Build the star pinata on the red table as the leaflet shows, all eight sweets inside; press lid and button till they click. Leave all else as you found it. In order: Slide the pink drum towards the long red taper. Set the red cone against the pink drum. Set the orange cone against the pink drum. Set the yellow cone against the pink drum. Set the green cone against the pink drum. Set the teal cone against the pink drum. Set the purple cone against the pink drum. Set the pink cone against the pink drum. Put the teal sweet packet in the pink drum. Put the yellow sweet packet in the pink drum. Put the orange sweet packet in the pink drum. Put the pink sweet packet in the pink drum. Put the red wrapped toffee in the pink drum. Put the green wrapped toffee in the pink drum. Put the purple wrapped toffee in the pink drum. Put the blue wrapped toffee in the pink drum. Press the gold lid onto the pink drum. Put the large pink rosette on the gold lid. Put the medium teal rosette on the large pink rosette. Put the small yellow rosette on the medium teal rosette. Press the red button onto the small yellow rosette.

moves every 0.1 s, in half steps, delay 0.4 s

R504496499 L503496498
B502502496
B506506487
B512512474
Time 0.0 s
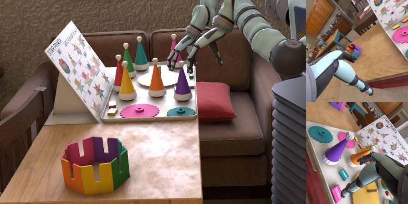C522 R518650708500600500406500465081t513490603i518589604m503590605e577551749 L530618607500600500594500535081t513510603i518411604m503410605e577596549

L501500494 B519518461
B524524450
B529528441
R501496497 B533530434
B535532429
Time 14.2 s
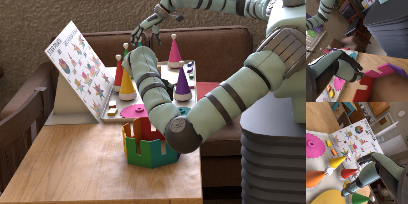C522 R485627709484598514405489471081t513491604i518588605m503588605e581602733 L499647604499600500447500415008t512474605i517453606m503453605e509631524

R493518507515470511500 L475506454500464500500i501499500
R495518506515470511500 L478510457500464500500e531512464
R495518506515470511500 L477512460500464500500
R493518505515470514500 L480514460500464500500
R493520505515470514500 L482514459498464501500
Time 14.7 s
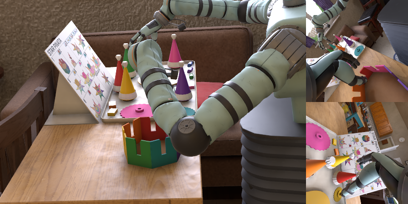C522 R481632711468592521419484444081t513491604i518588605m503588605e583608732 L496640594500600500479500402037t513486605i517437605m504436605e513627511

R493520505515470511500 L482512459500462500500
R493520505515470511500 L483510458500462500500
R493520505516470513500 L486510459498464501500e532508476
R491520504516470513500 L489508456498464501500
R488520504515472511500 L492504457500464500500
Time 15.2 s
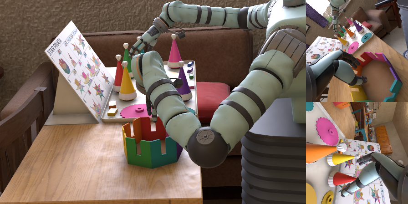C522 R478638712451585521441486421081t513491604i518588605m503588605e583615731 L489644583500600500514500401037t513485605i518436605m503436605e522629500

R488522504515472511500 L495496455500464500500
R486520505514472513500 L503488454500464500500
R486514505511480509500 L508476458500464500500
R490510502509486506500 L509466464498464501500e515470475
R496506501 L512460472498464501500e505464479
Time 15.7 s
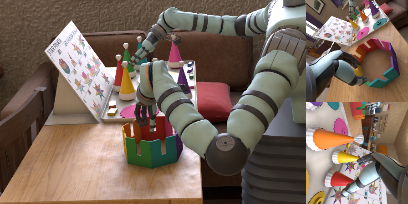C522 R475644714437576517467493406081t513491604i518588605m503588605e580622727 L485647571500600501547500412037t513485605i518436605m503436605e531629492

L512454479500464500500e498452480
L513450484499464498500e490442482
L513446486499464498500
L510444490500464500500
L508442494500466500500
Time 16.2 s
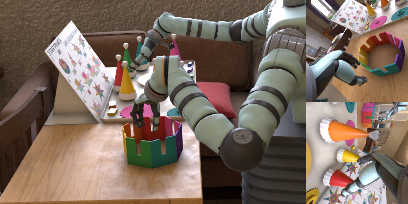C522 R471649715429569511484500401081t513491604i518588605m503588605e575625724 L486640561499600500575501433037t513485605i518436605m503436605e537621484

L505448497500476500500
L503456498500484500500
L503474498e492482503
hold
hold
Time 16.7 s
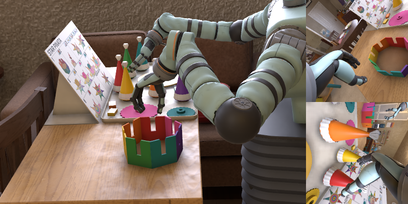C522 R471649715429569512484500401081t513491604i518588605m503588605e575625724 L489626558500600500593500462037t513485605i518436605m503436605e534602480

R478520503t500506501i500496501m500498500
R451544507t500511501i500491501m500492500
R442554508t500514501i500488501m500489500
R449550506t500511500i500489500m500489500
R465534505t500510500i500491500m500488500
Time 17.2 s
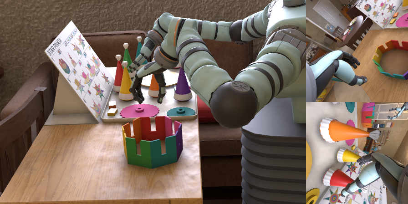C522 R471649715429569512484500401081t513491604i518588605m503588605e575625724 L489621558500600500595500469037t513485605i518436605m503436605e533596481

R481518501t500510500i500491500m500488500 L504496499
R494506499t500512500i500491500m500488500
Rt500503500m500488500
Rt501503499i500499499m500501499
Rt501510499i500496499m500501499
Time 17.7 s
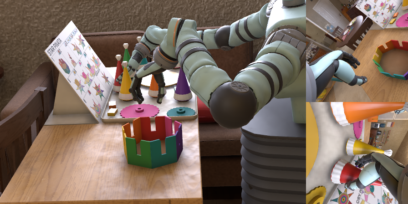C522 R458662717429570511484499401054t513507605i518572606m504574606e560627714 L489621558500600500595500469037t513485605i518436605m503436605e532596481

Rt502517498i500494499m500501499
Rt502514498m500498499
Rt502516498i500489499m500494499
Ri500488499
R502492499499500498500
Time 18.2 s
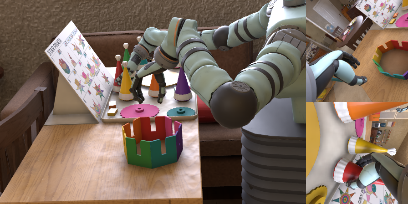C522 R457663717429569512484500401044t512511605i518569605m503566605e559627713 L489621558500600500595500469037t513485605i518436605m503436605e532596481

R502464499495504496500t502515497
R500432500490508492500
R499408496484514487500
R499396491481518484500
R500394486479518483500
R500396483476518483500
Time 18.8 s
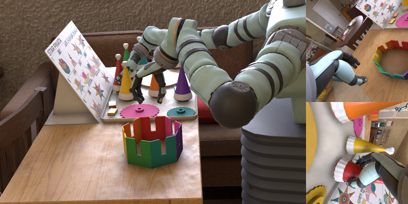C522 R457660717430571512482499402042t512513605i518568605m503565605e559626714 L489621558500600500595500469037t513485605i518436605m503436605e532596481

R501402477476518480500
R504408471476520480500
R509416460476520483500e494454509
R513424455476520483500
R518436446476520480500
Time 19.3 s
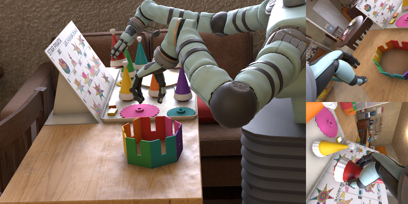C522 R457631714445583507464483408042t513513604i518569605m503565605e556610719 L489621558500600500595500469037t513485605i518436605m503436605e532596481

R524448437476520480500
R527464430476518483500
R530480428476518483500
R532492427475520481500
R535502427475520481500
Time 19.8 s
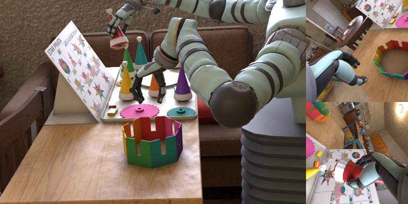C522 R459613702460592498445474421041t513513604i518569605m503565605e556602721 L489621558500600500595500469037t513485605i518436605m503436605e533596481

R536510429475518481500
R534516430476518480500
R534522430476518480500
R534524430475520481500
R533528431475520481500
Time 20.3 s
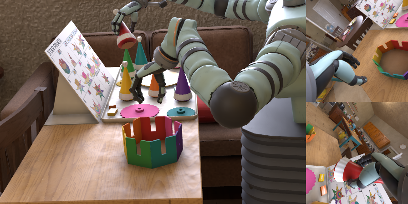C522 R467609682474595483426469440041t513513604i518569605m503565605e560599724 L489621558500600500595500469037t513485605i518436605m503436605e532596481

R533530431476518480500
R533534431476518480500
R533536428476520483500
R532538427476520483500
R530542428476520480500
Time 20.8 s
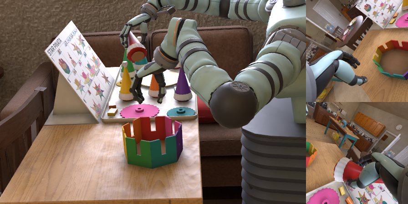C522 R477616662487593465412473462041t513513604i518569605m503565605e562601725 L489621558500600500595500469037t513485605i518436605m503436605e532596481

R528546425476520480500
R524552422477518482500
R519558426477518482500
R514558432479518483500
R509552450484514487500
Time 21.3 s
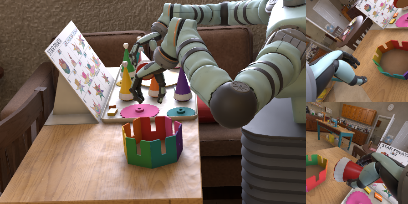C522 R485627642495585447403484484041t513513604i518569605m503565605e560608722 L489621558500600500595500469037t513485605i518436605m503436605e532596481

R504540468490508492500
R504520485495504496500 L503496501
hold
hold
hold
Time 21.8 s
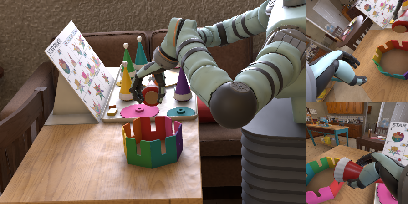C522 R489642623498573432400499502041t513513604i518569605m503565605e556624712 L489621558500600500595500469037t513485605i518436605m503436605e532596481

hold
R501498502
R502498503
R503498505
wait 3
R501506494499502503500t503520496i499486498m501494499
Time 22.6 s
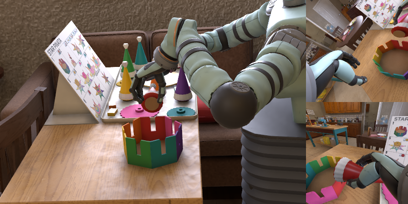C522 R489645621498572431400500503041t513513604i518569605m503565605e556627710 L489621557500600500595500469037t513485605i518436605m503436605e532596481

R501512487i499485498
R500514486498502501500t503521496i499484498m500493499
R501514487t502521496
R503514493
R503514498
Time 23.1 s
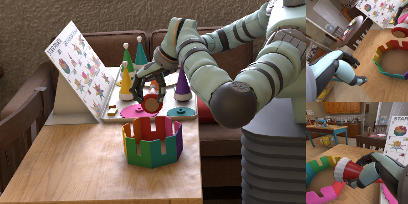C522 R489646620497572431400500504041t513513604i518568605m504565605e556628710 L489621558500600500595500469037t513485605i518436605m503436605e532596481

R503522501
R501532502
R501540502
R503544501t501522495m501494498
R503544501
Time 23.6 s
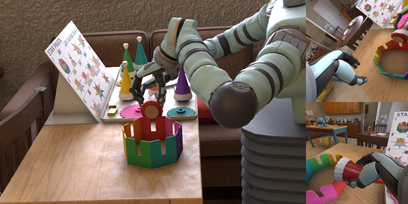C522 R489651618496571430400499505041t514513604i517568606m503564605e557632707 L489621558500600500595500469037t513485605i518436605m503436605e532596481

R504536502500502500500
R511522502500508500500
R520510498500516500500
R531502496498526501500
R538498495500534500500
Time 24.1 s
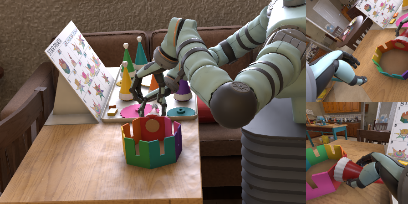C522 R489663618496571430400500505041t513513604i517568606m504564605e560638705 L489621557500600500595500469037t513485605i518436605m503436605e532596481

R542496490500536500500
R541498486500536500500
R539498485501538502500
R538498481501538502500e542548427
R538498478500538500500e539542422
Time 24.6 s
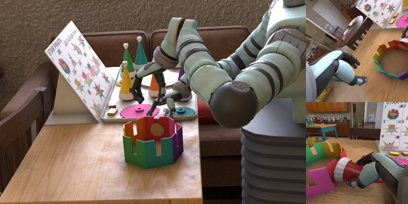C522 R495666617482571432404500526041t513513604i518568606m504564605e569649700 L489621558500600500595500469037t513485605i518436605m503436605e532596481

R536496478500538500500
R533496474500536500500
R531498471500536500500
R528498471500534500500
R525496473501532502500
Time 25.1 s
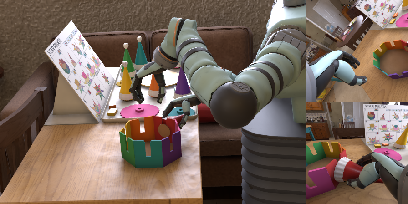C522 R505666613459571443418500558041t513513604i518568606m504564605e582663681 L489621557500600500595500469037t513485605i518436605m503436605e532596481

R520496479501526502500e513500445
R514498485500516500500e500498468
R507498493500508500500e497498485
hold
hold
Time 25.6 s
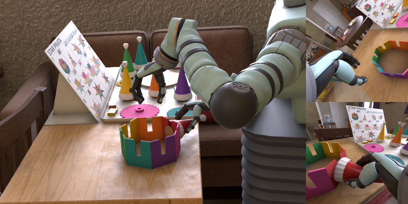C522 R511665605442571460442499582041t513513604i518568606m504564605e593669655 L489621557500600500595500469037t513485605i518436605m503436605e532596481

hold
R504496502t501511498i500492499m500496499
R506496501t499500500i500499500m500499500e493500505
Rt500499500i500501500m500501500e492500506
Rt500499500i500502500m500502500
Rt500499500i500502500m500503500
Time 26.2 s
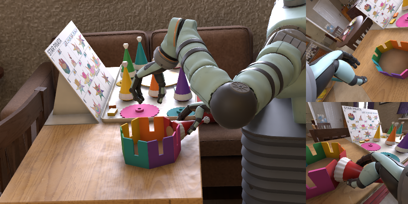C522 R512666604441571462445499584041t513513604i518568606m504564605e592669654 L489621557500600500595500469037t513485605i518436605m503436605e532596481

R505494504t500498500i500503500m500503500
R522474514t501491500i500508500m500509500
R537452525500498500500t501487500i500513500m500513500
R532440536510490500500t500484500i500512500m500517500e503502515
R520438542518482502500t500488499i500509499m500513500e477498530
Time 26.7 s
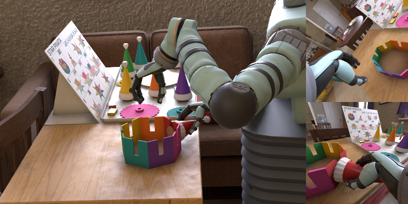C522 R513665604441571462445499584047t512510604i518571606m504567605e591669654 L489621557500600500595500469037t513485605i518436605m503436605e532596481

R497444546523478501500i500505499e463494535
R477452548526476502500i500502499
R469458546527474503500
R467462544527474503500
R469464543524476503500
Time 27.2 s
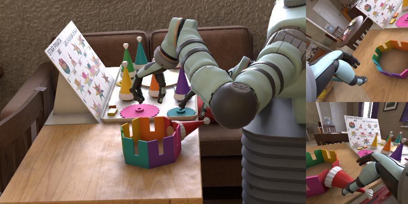C522 R519652613444574462437492577081t513492604i518587605m504586606e593669658 L489621557500600500595500469037t513485605i518436605m503436605e532596481

R469466543524476503500i500503499e452478557
R472468544526474502500e456474560
R472470544526474502500e465474556
R472470544525474505500
R474472543525476505500
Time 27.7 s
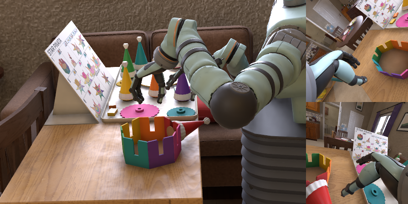C522 R510643625451582469421474556081t513491604i518584606m504587606e580665669 L489621557500600500595500469037t513485605i518436605m503436605e532596481

R476474543526476502500
R476476543526474502500
R477476545524474503500
R479478546524474503500
R479478546526474502500
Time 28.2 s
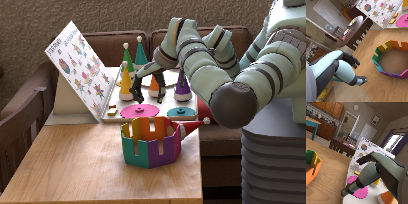C522 R502635637456587478412462527081t513491604i518586605m504587606e571657686 L489621557500600500595500469037t513485605i518436605m503436605e532596481

R481478547526474502500
R484480547524476503500
R485482549524476503500
R488484550524474503500
R489486551524474503500
